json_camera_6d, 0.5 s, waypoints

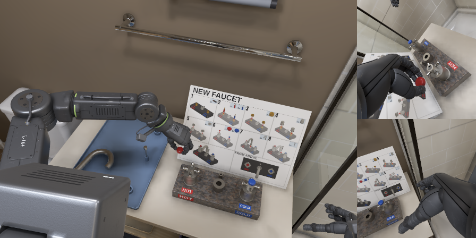R 338 237 642, -53 5 85, 80 -28 52, 81, tips 13 -10 103, 18 89 104, 3 90 105, -11 90 102, -24 88 86. L 5 99 879, 4 57 82, -94 -25 22, 15, tips 13 -25 104, 20 -53 105, 5 -53 105, -9 -36 47, -18 -35 43. Base. Camera 885, 1 -69 -72
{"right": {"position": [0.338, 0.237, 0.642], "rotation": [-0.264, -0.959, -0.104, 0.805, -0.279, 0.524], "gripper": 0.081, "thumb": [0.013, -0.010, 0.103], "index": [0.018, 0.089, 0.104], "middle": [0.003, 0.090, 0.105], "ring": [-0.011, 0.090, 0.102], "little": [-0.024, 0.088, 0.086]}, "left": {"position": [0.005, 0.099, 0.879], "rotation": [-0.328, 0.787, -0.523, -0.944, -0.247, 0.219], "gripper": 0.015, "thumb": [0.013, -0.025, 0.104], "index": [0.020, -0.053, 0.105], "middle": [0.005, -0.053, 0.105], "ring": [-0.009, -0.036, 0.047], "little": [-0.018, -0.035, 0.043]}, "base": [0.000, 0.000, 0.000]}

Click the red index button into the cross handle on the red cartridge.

{"right": {"position": [0.338, 0.237, 0.642], "rotation": [-0.265, -0.959, -0.104, 0.805, -0.279, 0.524], "gripper": 0.081, "thumb": [0.013, -0.010, 0.103], "index": [0.018, 0.089, 0.104], "middle": [0.003, 0.090, 0.105], "ring": [-0.011, 0.090, 0.102], "little": [-0.024, 0.088, 0.086]}, "left": {"position": [0.046, 0.146, 0.879], "rotation": [-0.357, 0.779, -0.515, -0.932, -0.262, 0.249], "gripper": 0.000, "thumb": [0.014, -0.041, 0.099], "index": [0.019, -0.045, 0.102], "middle": [0.005, -0.045, 0.101], "ring": [-0.009, -0.036, 0.047], "little": [-0.018, -0.034, 0.043]}, "base": [0.000, 0.000, 0.000]}
